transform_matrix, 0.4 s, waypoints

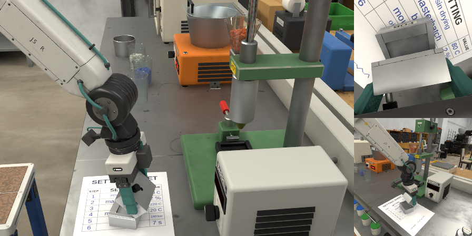R 78 -548 36, -5 -16 -99, 96 -29 0, 80. Camera -528 -565 569, 86 -9 -50, -10 -99 0
matrix: 0.285 0.957 -0.048 0.078 0.944 -0.289 -0.159 -0.548 -0.166 0.000 -0.986 0.036; gripper: 0.080

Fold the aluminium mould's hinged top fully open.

matrix: 0.286 0.958 0.033 0.075 0.949 -0.288 0.129 -0.557 0.133 -0.005 -0.991 0.033; gripper: 0.070
